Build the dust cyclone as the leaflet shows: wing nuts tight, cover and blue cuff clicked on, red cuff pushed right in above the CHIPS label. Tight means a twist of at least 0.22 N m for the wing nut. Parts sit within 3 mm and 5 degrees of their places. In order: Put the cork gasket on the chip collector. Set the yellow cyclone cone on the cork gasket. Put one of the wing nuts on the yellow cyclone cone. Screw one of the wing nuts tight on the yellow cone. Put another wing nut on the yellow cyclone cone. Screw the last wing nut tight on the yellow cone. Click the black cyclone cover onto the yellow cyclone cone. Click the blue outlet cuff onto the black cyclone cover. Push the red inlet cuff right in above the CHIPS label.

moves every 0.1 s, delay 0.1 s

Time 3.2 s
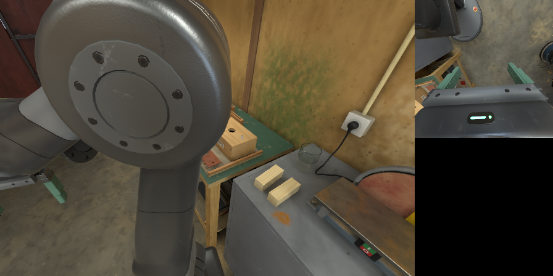C537 R404591308500600500404500472110e491512283

hold
B501501498
B504505494
R500500501 B508510488
B513516482
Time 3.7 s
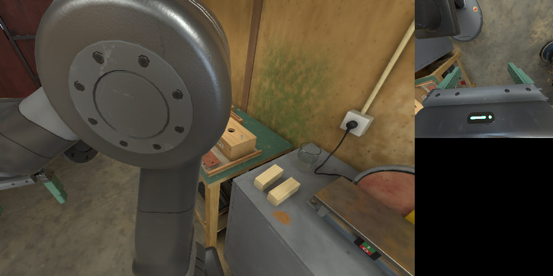C537 R404590308500600500404500472110e490512284

B517520476
B521525471
B524529465
B528534460
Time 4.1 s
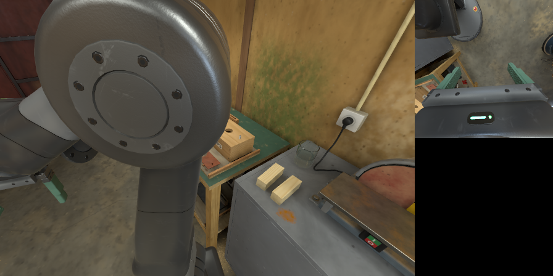C537 R404591308500600500404500472110e490512284

B532537455
B535541451
B538544446
B541547442
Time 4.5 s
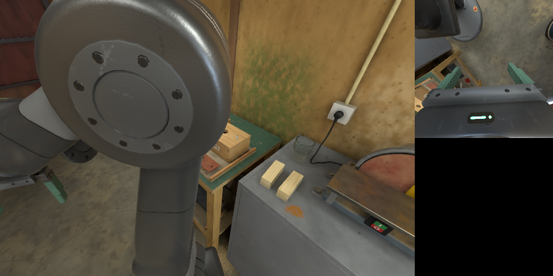C537 R404591308500600500404500472110e490512284

B544549439
B546552437
B547553435
B548554433
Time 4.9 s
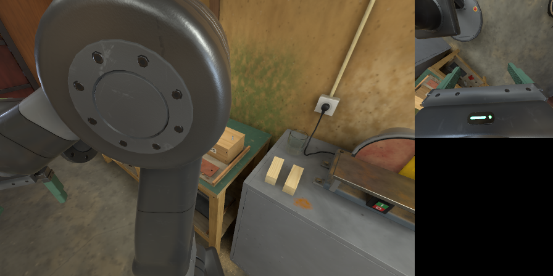C537 R404591308500600500404500472110e491512284

B550555432
B550556431
B550556431
B549556432
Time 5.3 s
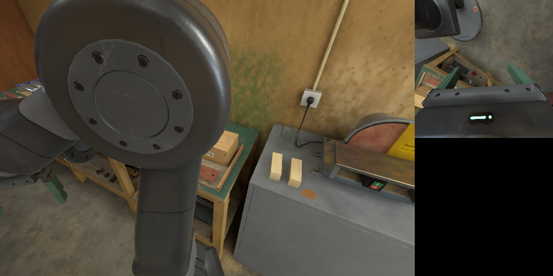C537 R404591308500600500404500472110e491512284

B549555433
B548553434
B546551436
B544549439
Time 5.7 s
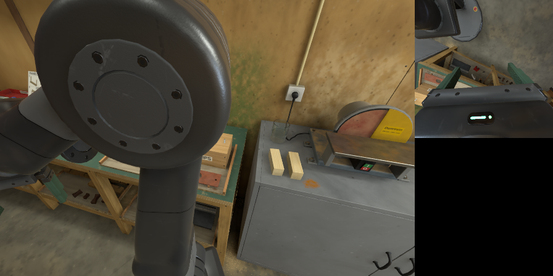C537 R404591308500600500404500472110e491512283

B541547442
B539545446
B536542450
B532538454
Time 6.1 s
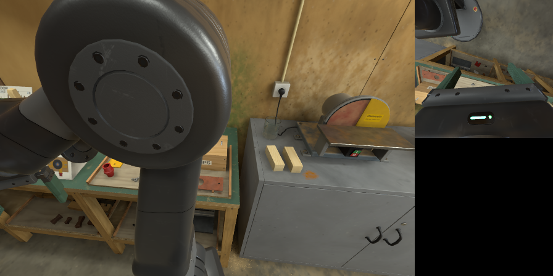C537 R404591308500600500404500472110e494512283

B529534459
B525530464
B521525470
B517520475
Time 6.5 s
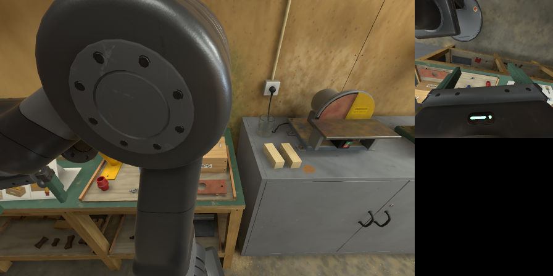C537 R404591308500600500404500472110e493512283

B513516481
B509511487
B505506493
hold
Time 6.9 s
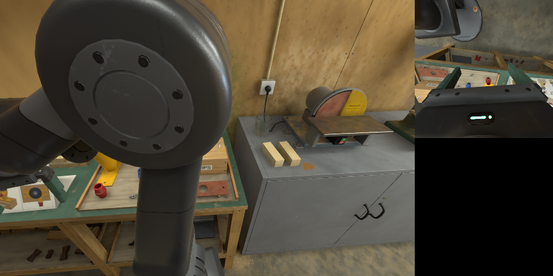C537 R404591308500600500404500472110e491512283

hold
hold
hold
hold
R507498505500497500490
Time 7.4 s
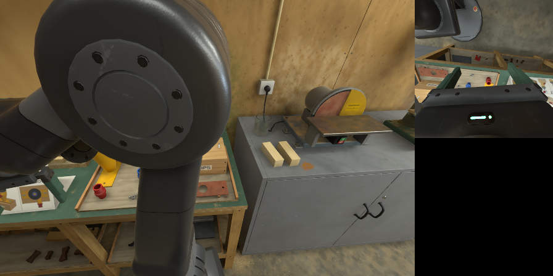C537 R404591308500600500404500472110e491512283

R514499511500494500500
R524509520500490500500
R532520527500487500500
R537526531500485500500
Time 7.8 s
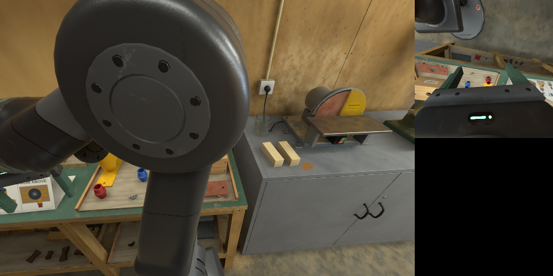C537 R411593314500600500408500461100e496512282

R538527531500484500500
R538528531501484500500
R538528531501484500500
R538528532501484499500
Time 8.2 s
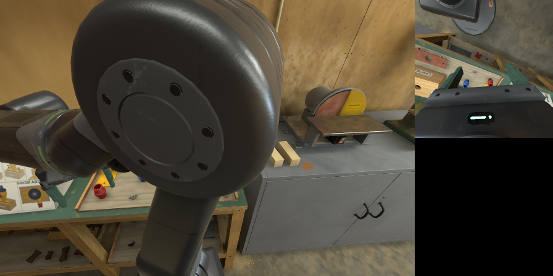C537 R425603325499600499418499443100e498513278

R538528532501484499500
R538528532501484499500
R538528532501484499500
R537528532501484500500
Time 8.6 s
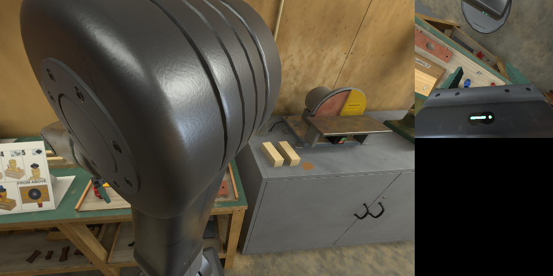C537 R443617340500600500435500424100e490512277

R538528531501484500500
R538528531501484499500
R538528532501484499500
R537529532501484499500
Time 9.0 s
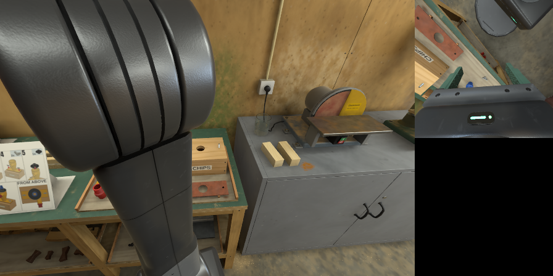C537 R459629353499600500455500411100e481511287

R537529532501484499500
R537529532501483499500
R538529532501483499500
R538529531501484499500
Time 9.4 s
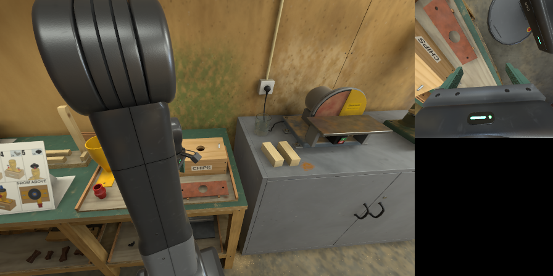C537 R474641366499600500478500402100e476514307

R537528531501484499500
R535527529500485500500
R532525527500486500500
R523522521501490499500
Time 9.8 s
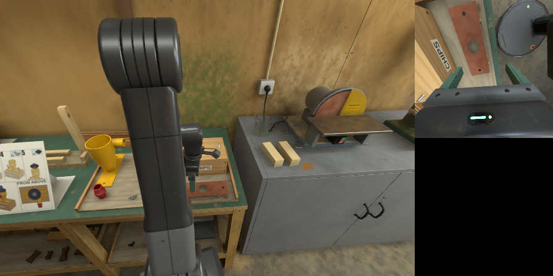C537 R489653378499600500500500400100e479520327

R513518513501495499500
R505511505
R501504501
R500500500
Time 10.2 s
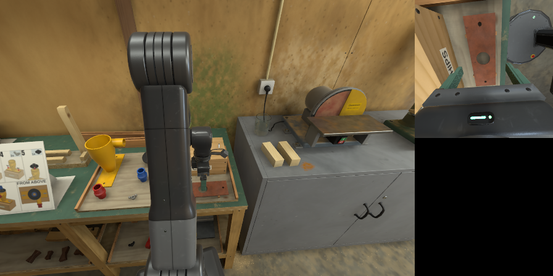C537 R494660383499600500508500400100e480524334

hold
hold
R499511500
R498523500500500499500
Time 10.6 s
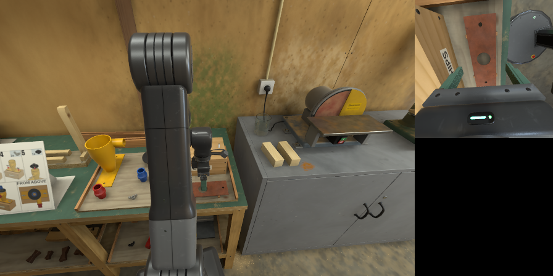C537 R494661384500600501507501400100e480525336

R498529500
R499529500
R500527499
R500522499
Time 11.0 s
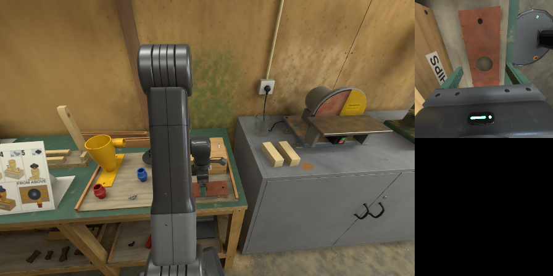C537 R494672384501600500507500400100e479530344

R500512499
hold
hold
hold
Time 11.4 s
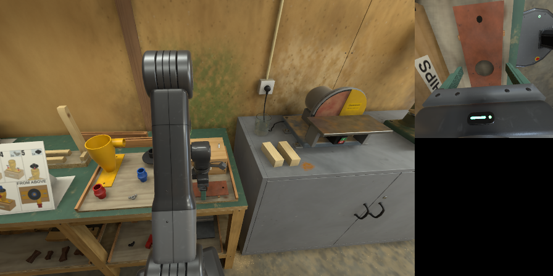C537 R494677384501600500507500400100e479534349

hold
hold
R500499498
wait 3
R500499499500500500474
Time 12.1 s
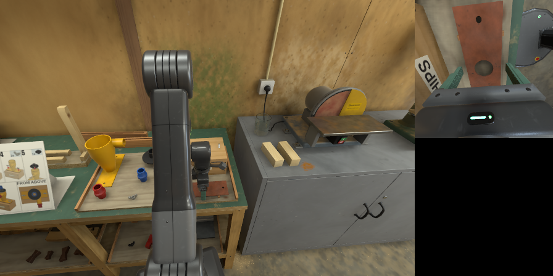C537 R494677383501600500507500400100e479533349

hold
hold
hold
hold
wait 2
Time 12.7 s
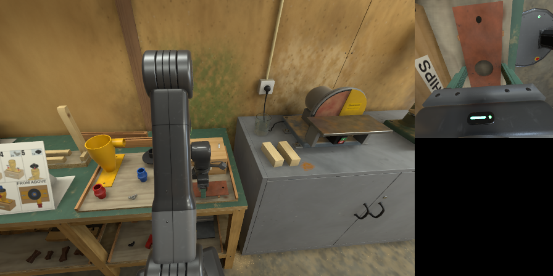C537 R494677383501600500507500400079e479533349

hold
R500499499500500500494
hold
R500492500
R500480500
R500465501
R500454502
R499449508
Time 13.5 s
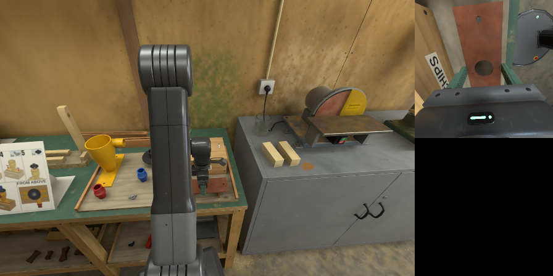C537 R494666384501600500507500400079e480526338

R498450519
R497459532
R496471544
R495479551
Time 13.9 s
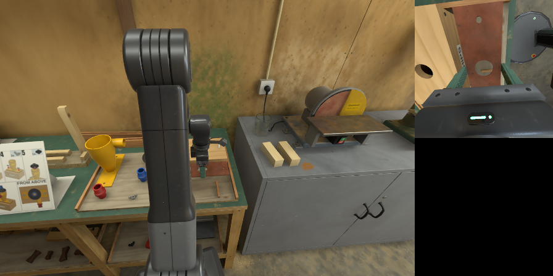C537 R493647395501600500507500400079e480523332

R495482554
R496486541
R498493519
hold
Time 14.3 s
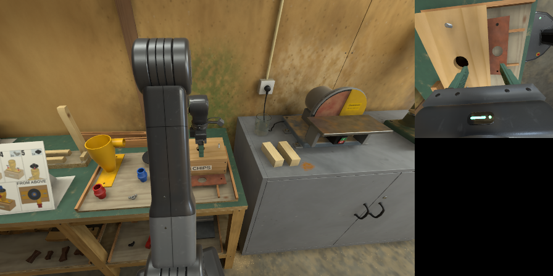C537 R492641412501600499507499400073e479527339

hold
R500496489500500500532
R501495479
R503503466
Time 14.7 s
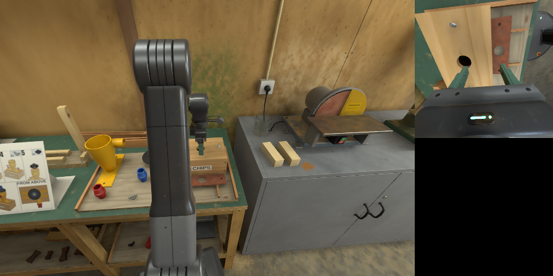C537 R492640411501600500507500400073e479525336

R505515457
R504522453
R501525453500499500500
R500529459
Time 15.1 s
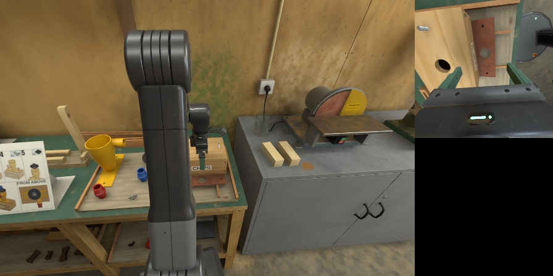C537 R493646394500600500507500400105e480522329

R501531468
R503528480
R503521491
R502512497
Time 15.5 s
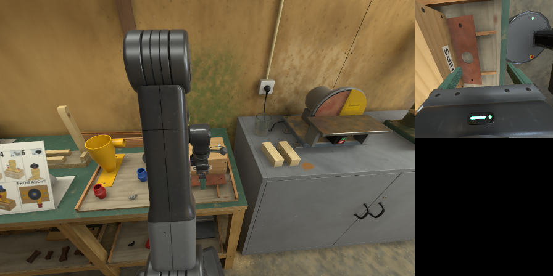C537 R494659382500600500508500400105e480523333

hold
hold
R500500499
R500500499
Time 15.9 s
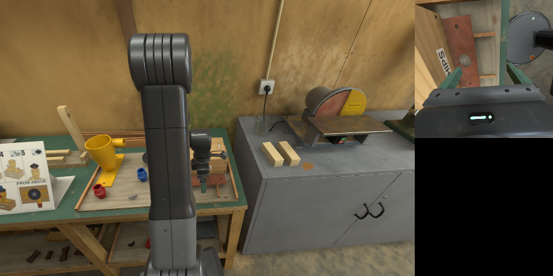C537 R494661382500600500508500400105e480524334

hold
hold
R500510498
R500522498
R500528499
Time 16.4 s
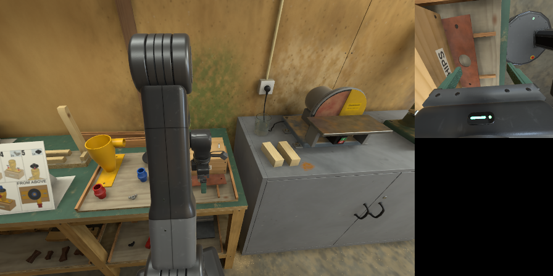C537 R494664382501600500508500400105e480526339

R500526499
R500524499
R500520499
R499512499
